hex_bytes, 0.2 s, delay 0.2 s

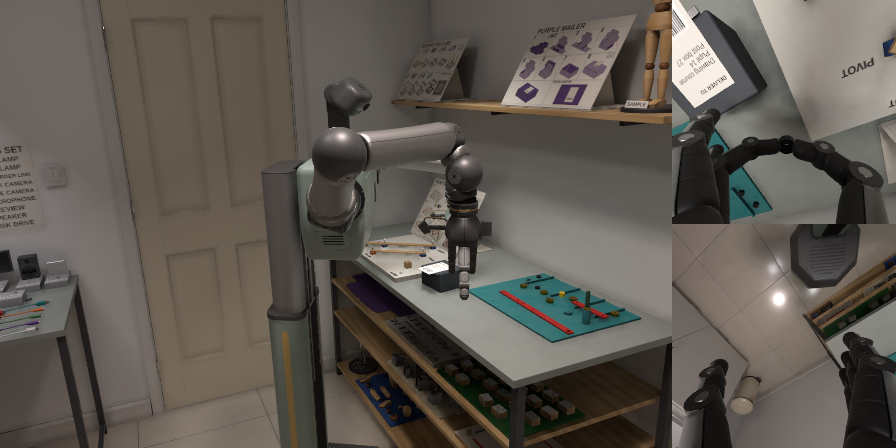R 254 449 1106, 0 100 -1, 19 1 98, 126, tips 0 -75 145, 23 74 147, 0 74 147, -23 74 147. L 432 674 2028, -1 100 -4, 14 4 99, 11, tips 0 17 128, 23 -78 145, 0 -11 130, -23 -79 145. Base. Camera 800, -1 27 96, 100 5 0

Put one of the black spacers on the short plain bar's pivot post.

8008008008008008000008008008008008008008008008008008008009639F68218117FA776FFF800800800800800800800800800800800800800800800
